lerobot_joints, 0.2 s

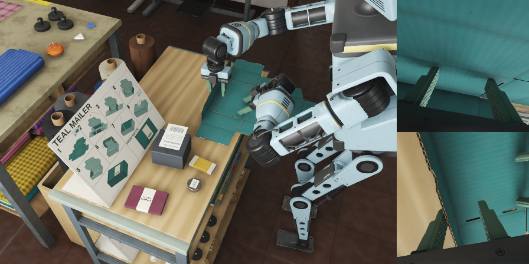R joints 83 4 -74 67 68 -95 154, 508 3 893, -9 1 -100, -99 8 9, 46. L joints 62 18 -90 117 5 -95 -93, 390 5 847, 65 -7 -75, 10 100 0, 70. Torso joints 480. Base. Camera 256 1083 1895, 20 -63 -75, -96 -29 0
{"right_j1.pos": 83.3, "right_j2.pos": 4.5, "right_j3.pos": -74.2, "right_j4.pos": 67.1, "right_j5.pos": 68.3, "right_j6.pos": -94.9, "right_j7.pos": 153.8, "right_grip.pos": 42, "left_j1.pos": 62.2, "left_j2.pos": 18.1, "left_j3.pos": -90.3, "left_j4.pos": 116.5, "left_j5.pos": 4.9, "left_j6.pos": -94.6, "left_j7.pos": -93.3, "left_grip.pos": 63, "t1.pos": 479.6, "forward.pos": 0.0, "left.pos": 0.0, "turn_left.pos": 0.0}

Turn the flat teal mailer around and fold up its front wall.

{"right_j1.pos": 82.5, "right_j2.pos": 6.6, "right_j3.pos": -74.6, "right_j4.pos": 70.9, "right_j5.pos": 72.2, "right_j6.pos": -97.0, "right_j7.pos": 155.1, "right_grip.pos": 41, "left_j1.pos": 61.8, "left_j2.pos": 18.0, "left_j3.pos": -90.6, "left_j4.pos": 114.9, "left_j5.pos": 5.3, "left_j6.pos": -93.2, "left_j7.pos": -93.3, "left_grip.pos": 63, "t1.pos": 478.2, "forward.pos": 0.0, "left.pos": -0.2, "turn_left.pos": 0.0}
